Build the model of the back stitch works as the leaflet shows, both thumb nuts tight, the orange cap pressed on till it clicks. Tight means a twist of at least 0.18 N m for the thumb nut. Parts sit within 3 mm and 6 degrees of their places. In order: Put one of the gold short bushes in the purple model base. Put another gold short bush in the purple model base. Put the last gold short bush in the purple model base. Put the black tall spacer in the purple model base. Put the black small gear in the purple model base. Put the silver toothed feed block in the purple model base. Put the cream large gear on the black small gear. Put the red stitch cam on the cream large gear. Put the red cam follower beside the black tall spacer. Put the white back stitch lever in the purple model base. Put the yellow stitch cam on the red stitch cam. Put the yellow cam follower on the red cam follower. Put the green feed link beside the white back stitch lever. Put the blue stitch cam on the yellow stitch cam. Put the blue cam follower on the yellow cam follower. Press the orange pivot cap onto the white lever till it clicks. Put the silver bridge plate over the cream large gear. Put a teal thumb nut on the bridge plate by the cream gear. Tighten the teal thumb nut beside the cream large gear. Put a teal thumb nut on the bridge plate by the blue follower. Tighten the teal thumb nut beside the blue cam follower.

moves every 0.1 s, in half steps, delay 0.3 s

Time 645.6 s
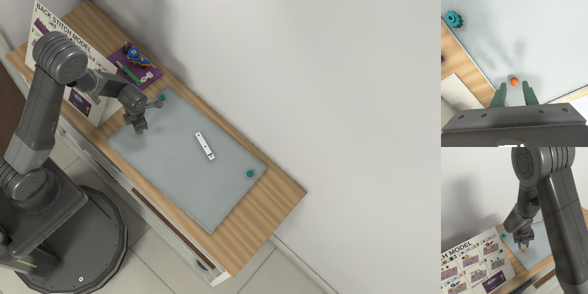C567 R463871420500600500542500409034e426729403

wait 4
R497500500
hold
hold
hold
R499510499
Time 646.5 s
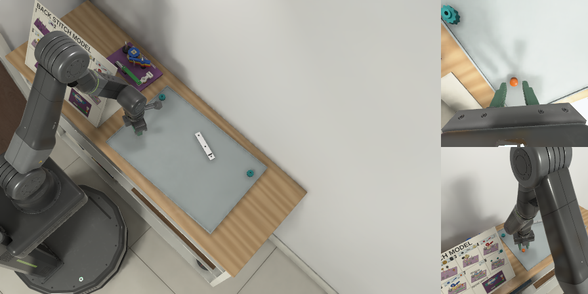C567 R462873420500600500543500410034e427730404

R499522499
R497528500
R497524500
R499514499
hold
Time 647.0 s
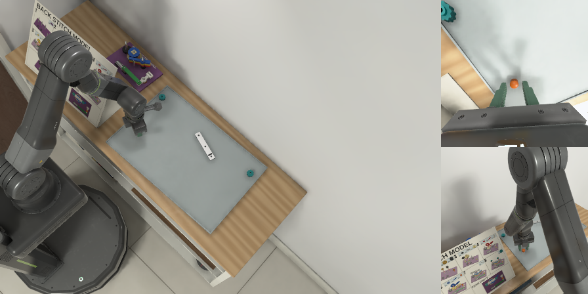C567 R462876420500600500543500410034e428732405

hold
R499498499500500500466
hold
hold
R499500499
hold
